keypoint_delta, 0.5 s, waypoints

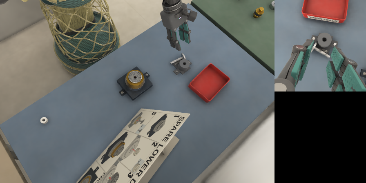R 193 642 487, 36 90 -24, -77 14 -63, 38. Camera 776, 3 92 39, 100 -4 0

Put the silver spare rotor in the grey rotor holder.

R513545530504497491484507510
